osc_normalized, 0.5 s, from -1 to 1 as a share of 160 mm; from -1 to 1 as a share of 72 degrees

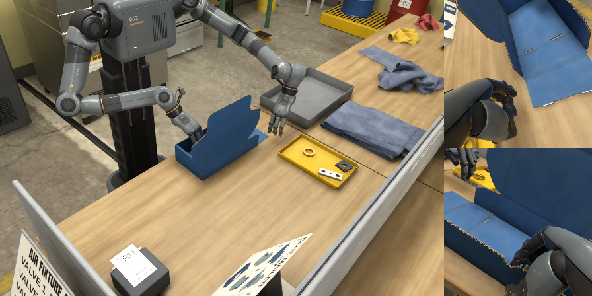R 433 -34 876, -3 24 -97, 99 11 0, 22, tips 17 27 123, 25 66 125, 6 66 124, -14 67 121. L 594 307 899, -9 29 -95, -31 90 30, 21, tips 27 -79 91, 30 -116 118, 6 -117 121, -19 -116 116. Base. Camera 1296 -775 1804, -52 55 -65, 69 72 5

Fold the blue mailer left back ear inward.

[0.001, 0.002, 0.000, 0.001, -0.007, 0.000, 0.72, 0.001, 0.022, 0.001, -0.002, -0.030, 0.000, 0.000, -0.031, 0.000, 0.009, -0.039, 0.000, 0.001, -0.008, -0.022, 0.000, 0.000, 0.000, 0.23, -0.001, -0.005, 0.005, 0.012, -0.092, -0.065, 0.000, -0.104, -0.053, -0.012, -0.100, -0.065, 0.000, 0.000, 0.000]
